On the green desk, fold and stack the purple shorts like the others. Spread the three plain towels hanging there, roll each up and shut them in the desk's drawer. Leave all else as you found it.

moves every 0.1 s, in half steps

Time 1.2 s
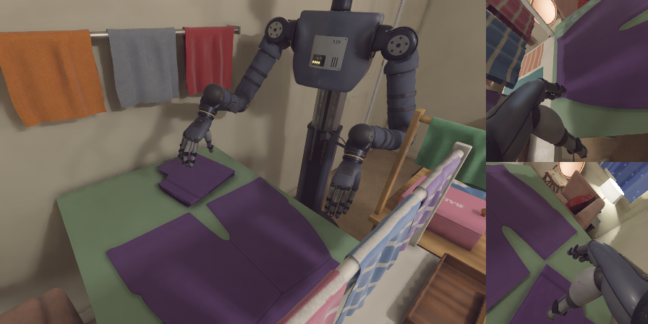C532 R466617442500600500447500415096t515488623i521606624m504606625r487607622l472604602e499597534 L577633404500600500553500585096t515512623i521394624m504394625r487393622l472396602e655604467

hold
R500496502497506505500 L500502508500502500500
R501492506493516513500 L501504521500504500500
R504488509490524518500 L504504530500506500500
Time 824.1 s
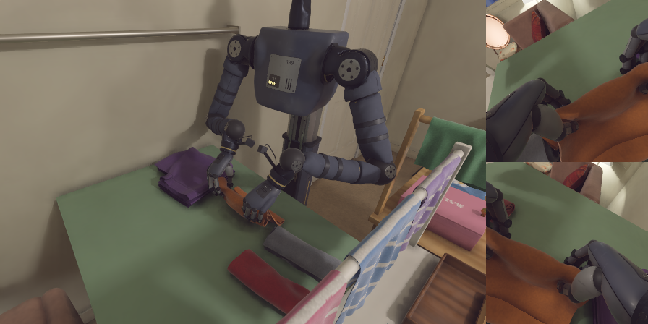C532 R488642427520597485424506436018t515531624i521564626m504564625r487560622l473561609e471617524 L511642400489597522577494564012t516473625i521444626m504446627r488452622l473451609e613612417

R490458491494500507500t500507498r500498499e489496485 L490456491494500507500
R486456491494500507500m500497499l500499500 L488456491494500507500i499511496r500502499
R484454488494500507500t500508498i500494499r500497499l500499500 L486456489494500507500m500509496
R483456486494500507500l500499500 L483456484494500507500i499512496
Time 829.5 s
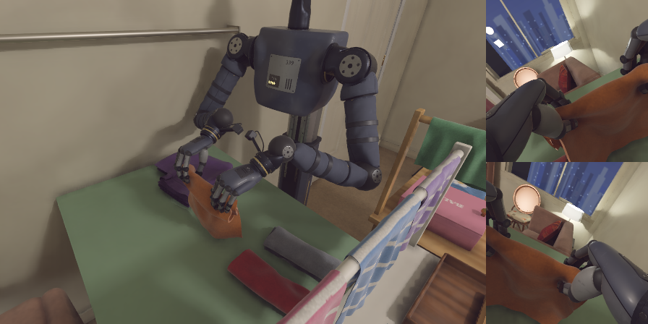C532 R464616407487589457429461441016t515532624i521563626m504563625r487559622l473559609e460611513 L486616380456590495571538559009t516469625i521444626m504446628r487451623l473451609e599612411

R498510498488500516500 L497510497488500516500
R496512499486500515500 L498510500488500516500
R498510500487500513500 L498510500488498516500
R498504500492500508500 L498506500491498510500i499514495
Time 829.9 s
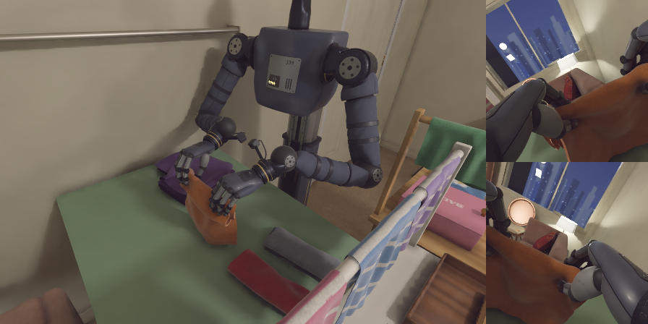C532 R463618406477583449434448445016t515532624i521563626m504563625r487559622l473559609e462612517 L485618379446583487566552555009t516469625i521443627m504446628r487451623l473451609e602614417

R500502500
hold
hold
hold
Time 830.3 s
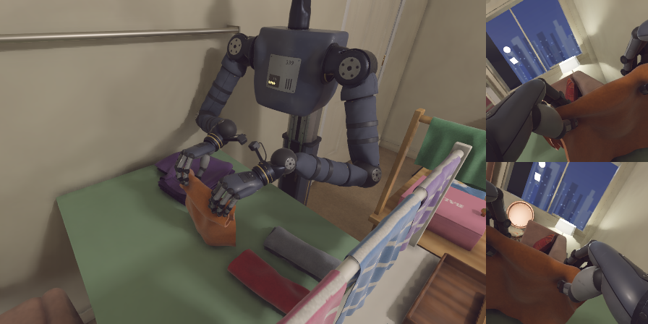C532 R463618406476582448435447446016t515532624i521563626m504563625r487559622l473559609e462612518 L485618379445582485565553554009t516469625i522443627m504445628r487451623l473451609e603615418

hold
hold
hold
R512502511 L514504509
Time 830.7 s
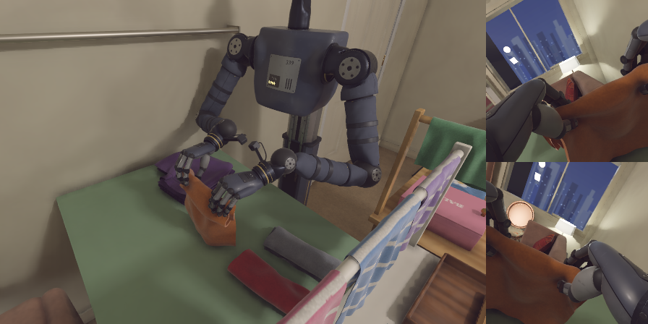C532 R463618406476582448435447446016t515532624i521563626m504563625r487559622l473559609e462612518 L485618379445582485565553554009t516469625i522443627m504445628r487451623l473451609e603615418

R526506522 L526506520
R533510528 L531508528
R531510526 L531510528500500500500
R528514523503500497500e509504512 L528514523503500497500e531494509
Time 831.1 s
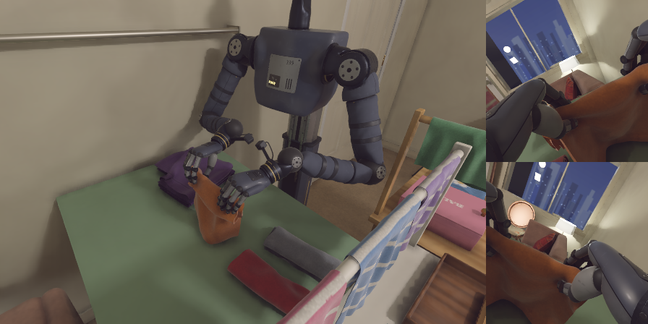C532 R469620411476582448435447446015t515532624i521563626m504563625r487559622l473559609e465614522 L492620385445582486565553555009t516469625i522443627m504445628r487451623l473451609e609615423

R526516522508500492500 L526516520506500493500e526492502
R524520522508500492500 L524520520508500492500e521494505
R524522520508500492500 L524522520509500490500e519496508
R524524520508500492500 L524524522507500489500
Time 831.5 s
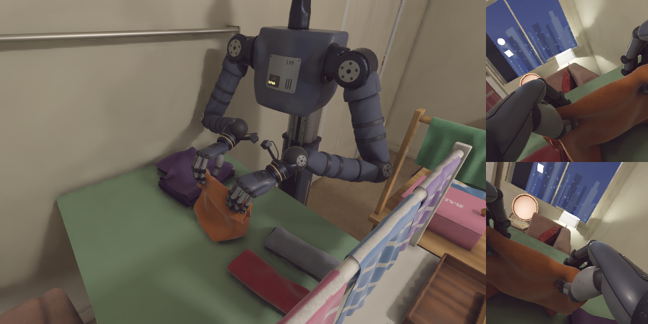C532 R475624416481586453432454443016t515532624i521563626m504563625r487558622l473559609e467615524 L497624389450586490568546557009t516469625i522444627m504446628r487451623l473451609e614614424

R522524519508500492500 L522524519506500491500
R512516511 L514516511505500495500
hold
R500500500500500498500
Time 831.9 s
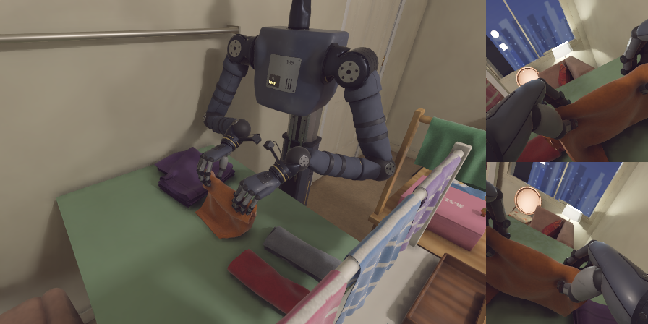C532 R478628419485588456430459441016t515532624i521562625m504562625r487558622l473559609e469616526 L501628392454588493570541559009t516469625i522444627m504446628r487451622l473451609e617613426

hold
hold
hold
hold
R505498505506500491500 L505498505506500491500
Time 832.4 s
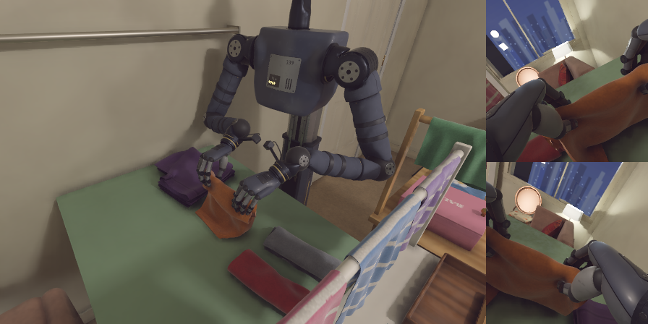C532 R478628419485589456430459441016t515532624i521562625m504562625r487558622l473559609e469616526 L501628392454589493570541559009t516469625i522444627m504446628r487451622l473451609e617613425

R511496513514500485500 L511496513514500483500
R513496515517500481500 L513496515517500481500
R513498515517500481500 L513496515517500481500t501477492
R515498516517500481500r500498500 L515498516517500481500
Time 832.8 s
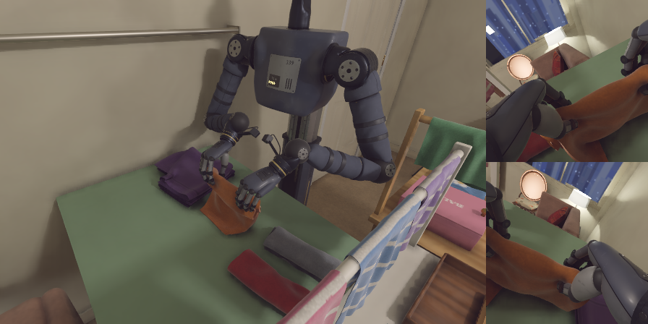C532 R481628422497594466426476438016t515531625i521562625m504562625r487558622l473559609e470616524 L504627395466594504574524563010t516470626i522445626m504446628r487451622l473451609e614613421

R515498516517500481500e499500485 L515498516515502481500
R516498518517500481500 L516498518515502481500
R516498518517500481500 L516498518517500481500
R518500519514500483500 L518500519514500483500
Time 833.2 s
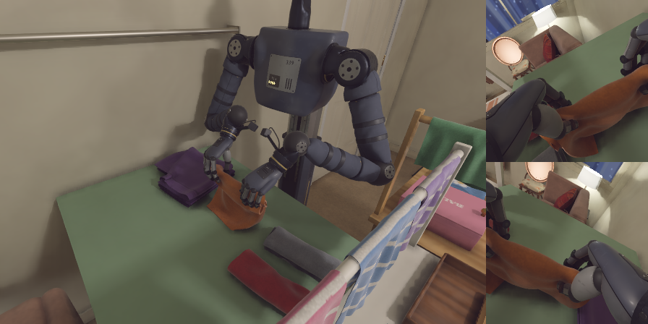C532 R485628426512597478423495436016t515531625i521561625m504562625r487557622l473559609e471617521 L508627400480597515577506564010t516471626i522445626m504447627r487452622l473451609e611612416

R518500519511500486500 L518500519511500486500
R520500521511500488500 L520500521511500486500
R520502521511500488500 L522500521511500486500
R522504521511500488500 L522502521511500488500t501475492
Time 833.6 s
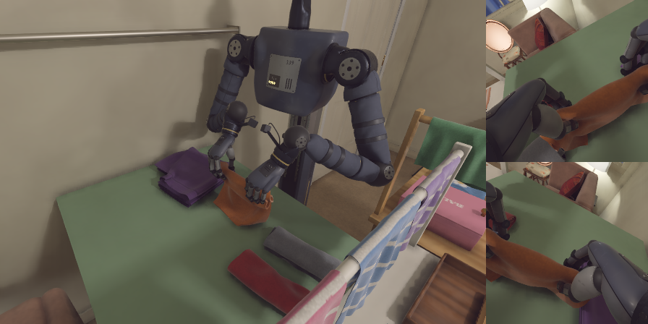C532 R490628431521597486423508436015t515531625i521561625m504562625r487557622l473559609e474618521 L513628405490597523577492564009t516471626i521446626m504447627r487452622l473451609e610612415

R523502524511500488500t501509498 L522504521511500488500
R523502524509500488500 L523504524511500488500
R522504521509500488500 L522504521509500488500
R513504513m500498500l500499500 L513502513506500491500
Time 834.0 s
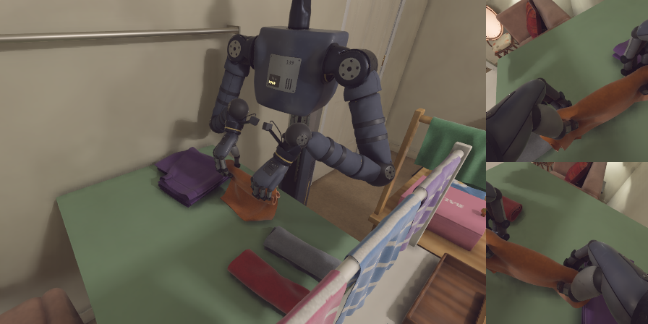C532 R496628436530595493425519437015t515531625i521561625m504561625r487557622l473559609e477619522 L518628410499595530575481563009t516471626i521446626m504447627r487452622l473451609e611611415

R505500505503500497500 L503500505
Rt501510497
L500500500
hold
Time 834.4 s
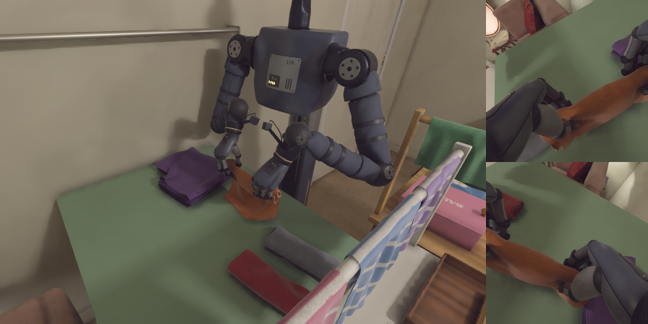C532 R496629437531595494425521437015t515531625i521561625m504561625r487557622l473558609e477619522 L519629410500595531575479563009t516471626i521446626m504447627r487452622l473451609e611611415

R500500500
hold
R500506502e493498505 L502506500
R503518505 L503518505
R505526507 L505526507
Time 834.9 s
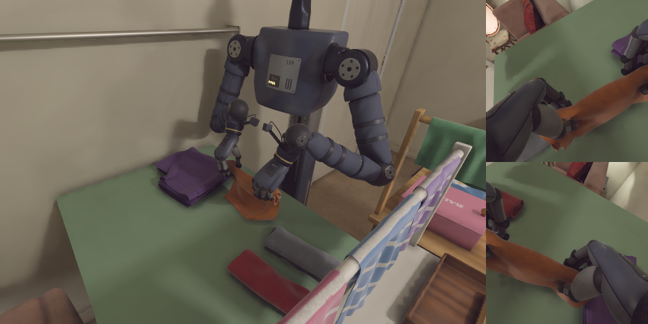C532 R497630437531595494425521437015t515531625i521561625m504561625r487557622l473558609e477619523 L519630411500595531575479563009t516471626i521446626m504447627r487452622l473451609e612612416

R506528508 L506528508
R506528508 L506528508
R506528508 L507528506
R505520505 L505520505
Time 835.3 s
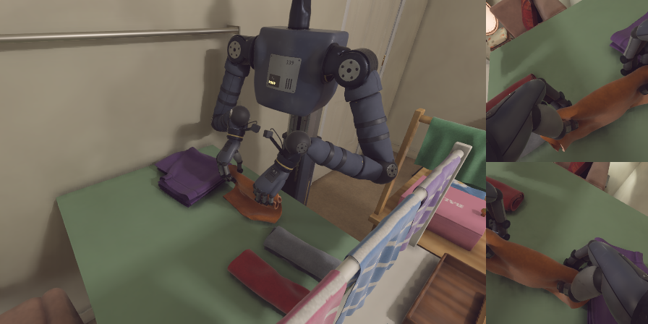C532 R498637439531595495425521437015t515531625i521561625m504561625r487557622l473558609e478619528 L520637412500595531575479563009t516471626i521446626m504447627r487452622l473451609e615612419

R502508502
L500502500
R500500500
hold
hold
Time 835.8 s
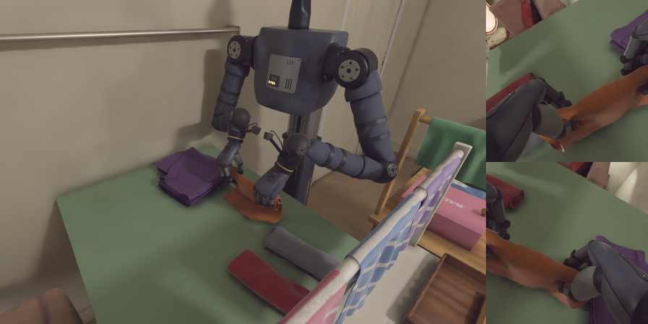C532 R498638439531595494425521437015t515531625i521561625m504561625r487557622l473558609e478619529 L521638413500595531575479563009t516471626i521446626m504447627r487452622l473451609e616612420

R495476495494500507500 L495476493495502505500
R489452487491500512500 L489452485491502512500
R484446482489500514500 L486446482489502514500
R482452479489500514500e482496473 L482452481489502514500
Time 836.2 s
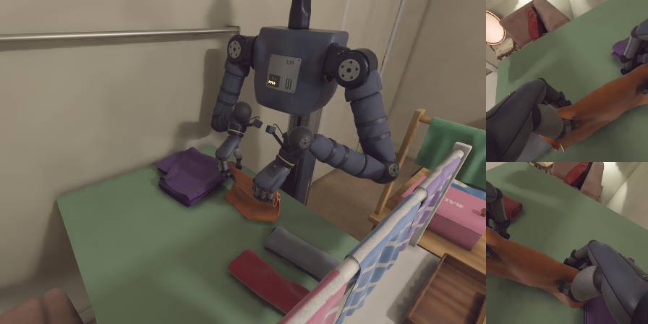C532 R496630437524596489424511436015t515531624i521561625m504561625r487557622l473558609e477619525 L518630410493596526577489563009t516471626i521446626m504447627r487452622l473451609e615611418

R480456479489500514500 L480456479489502514500
R476460478489500514500 L479460477489502514500
R475466476489500514500 L475466476489502514500
R475472474489500514500 L473472473489502514500
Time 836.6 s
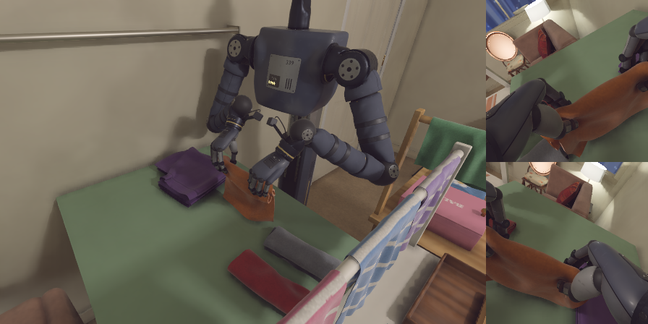C532 R490621431513597480423498436014t516532624i521562625m504561625r487557622l473558609e473617519 L513621404483597517579503562009t516470626i522445626m504447627r487452622l473451609e613611415

R472476471486500515500 L472476471488504516500
R468478468486500517500t500508498i500494499 L468478470488504518500
R463480465486500517500 L464480467487504520500
R459484464484500517500e473488494 L459482462487504520500
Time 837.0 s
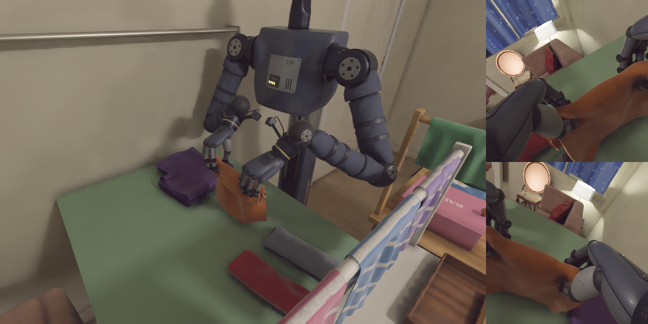C532 R483616424502596470425482437014t516533624i521563626m504562626r487557622l473558609e469616516 L505616397471595509579518559009t517470625i522445626m504446628r487452622l473451609e611610413

R457486462484500517500e470486495 L458484460485504519500
R456488459486500517500 L456488459485504519500
R456490461486500517500 L456492459487504520500
R457496464484500517500t500510498i499493498m500497499 L458496460487504520500
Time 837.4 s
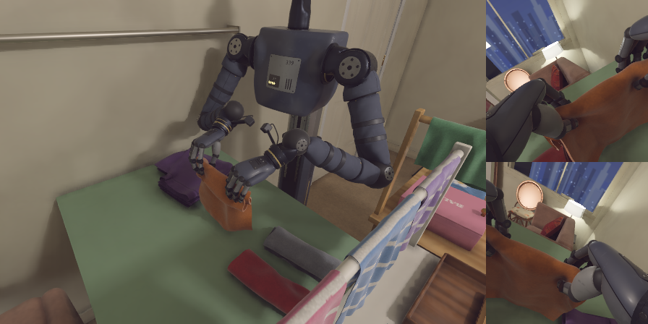C532 R472613414489591460428465440014t516533624i521562626m504562626r487558622l473558609e464613515 L495613388458591501577535553009t517469625i522444627m504446628r487452622l473451609e607610411

R459498464484500517500t500511497i499492497m501496498 L459498464488504518500
R459500464486500515500t500513496i499491497r500498499e484490498 L461500464488504518500
R459504464486500515500t501514496i500490497m501495498l500499500e484490496 L461502464490504518500
R461506466486500515500t500512496i500491497e488492497 L461504464490504516500
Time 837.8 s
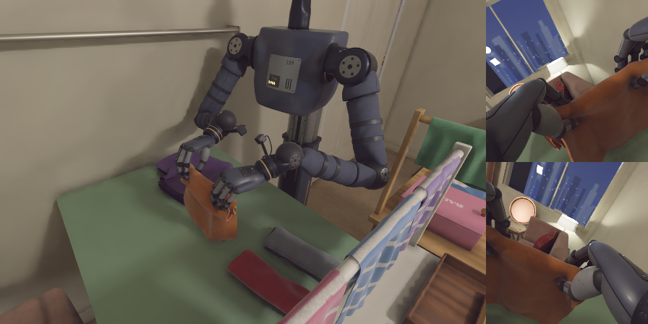C532 R463613406479584451434451444012t516535624i521563626m504562626r487558622l472558609e460611515 L485613379446584495573549547009t517468625i522444627m504446628r487452622l473451609e603611409

R462506467487500513500t500513496i500490497m500495498e493494496 L461506464488504516500
R461506466487500513500t500511497i499491497e495496495 L461508464490504518500
R461510466486500515500t499506499i499493498m500497499e495498493 L461510464490504518500
R464512469488500516500t500508498m500496499e498498491 L464510467490504516500
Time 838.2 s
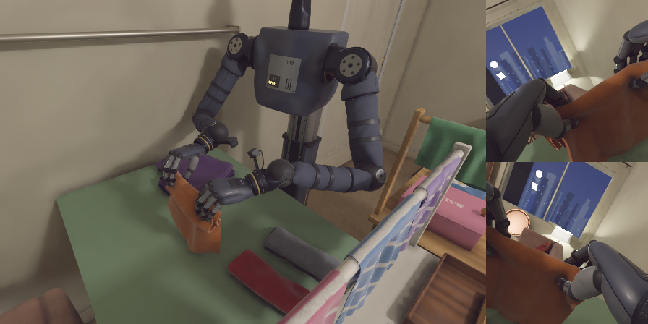C532 R453615398470576443440438449013t516535624i521563626m504562626r487558622l472557609e458610514 L476615371436576491568562540008t518468625i522443627m504446628r487452622l473451609e598610406

R478508481t500507498m500497499 L480508481493502511500
Rr501497500
R502498502498502502500m500496498
hold
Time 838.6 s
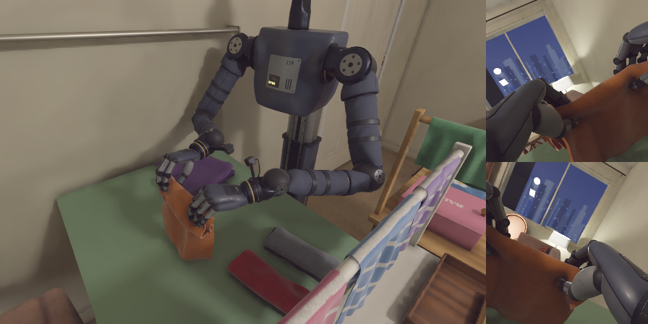C532 R450616395467573441442434451013t516534624i521563626m504562626r487557622l472557609e459610513 L473615368433573490565566538008t518468625i522443627m504446628r487452622l473451609e597609405

hold
hold
hold
L500498500
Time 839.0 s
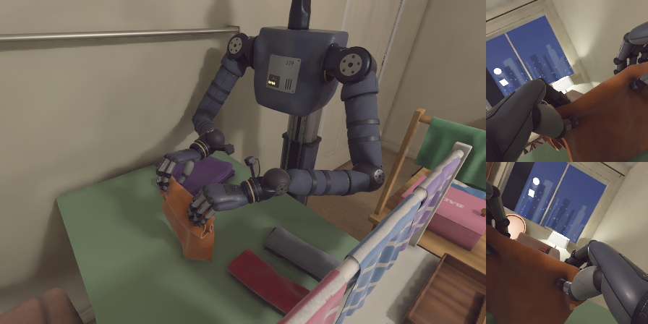C532 R450616395467573441442434452013t516534624i521563626m504562626r488556622l472557609e459610513 L473616368433573489565566538008t518468625i522443627m504446628r487452622l473451609e597609405

hold
hold
hold
hold
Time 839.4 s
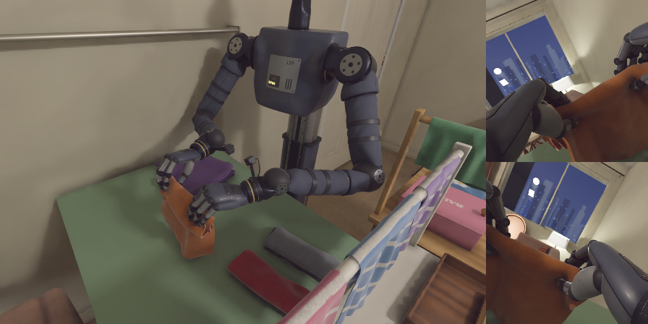C532 R451616395466573441442434452013t516534624i521563626m504562626r488556622l472557609e459610513 L473615368433573489565566538008t518468625i522443627m504446628r487452622l473451609e597609405

hold
hold
hold
hold
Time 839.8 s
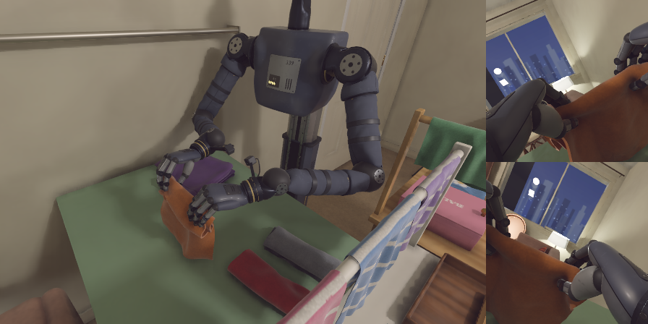C532 R451616395466573441442434452013t516534624i521563626m504562626r488556622l472557609e459610513 L473615368433573489565566538008t518468625i522443627m504446628r487452622l473451609e597609405

hold
hold
hold
hold
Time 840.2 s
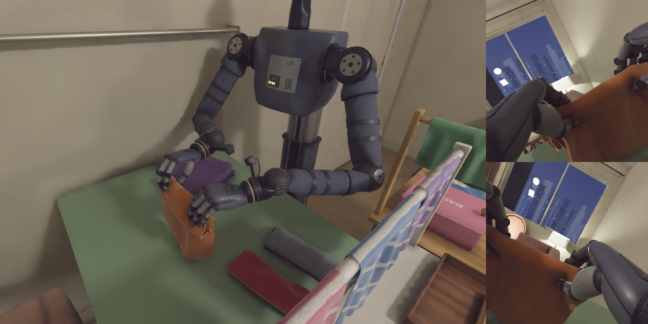C532 R451616395466573441442434452013t516534624i521563626m504562626r488556622l472557609e459610513 L473615368433573489565566538008t518468625i522443627m504446628r487452622l473451609e597609405

hold
hold
hold
hold
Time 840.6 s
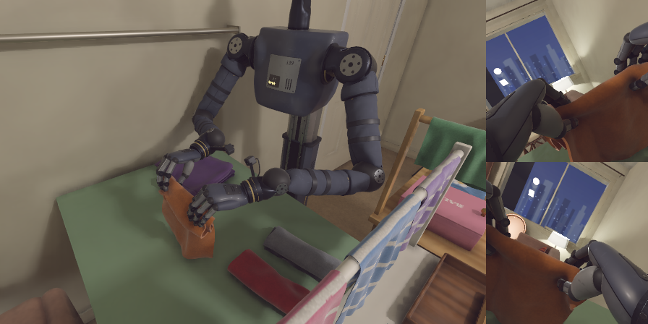C532 R450616395466573441442434452013t516534624i521563626m504562626r488556622l472557609e459610513 L473615368433573489565566538008t518468625i522443627m504446628r487452622l473451609e597609405

hold
hold
hold
hold
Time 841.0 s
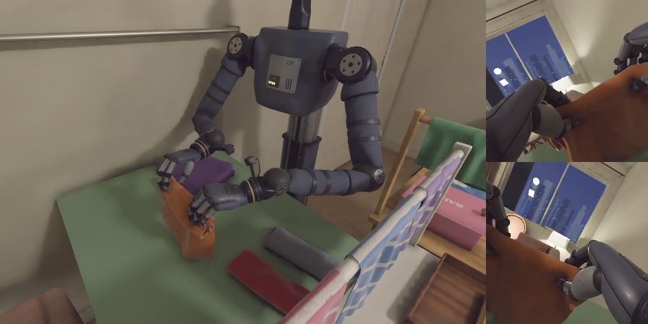C532 R450616395466573441442434452013t516534624i521563626m504562626r488556622l472557609e459610513 L473615368433573489565566538008t518468625i522443627m504446628r487452622l473451609e597609405

hold
hold
hold
hold
